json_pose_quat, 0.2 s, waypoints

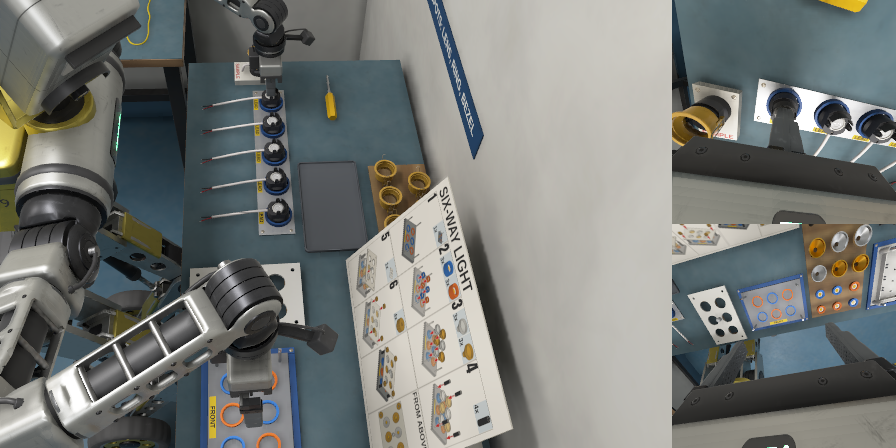R 301 -390 311, 0 0 -100, 0 -100 0, 110. L 363 379 49, 0 0 -100, -1 -100 0, 0. Base. Camera 318 -680 1081, 12 55 -83, 99 -11 7
{"right": {"position": [0.301, -0.390, 0.311], "rotation": [0.000, -1.000, 0.000, 0.000], "gripper": 0.110}, "left": {"position": [0.363, 0.379, 0.049], "rotation": [0.001, 1.000, -0.004, 0.002], "gripper": 0.000}, "base": [0.000, 0.000, 0.000]}

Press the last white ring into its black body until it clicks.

{"left": {"position": [0.363, 0.379, 0.044]}}
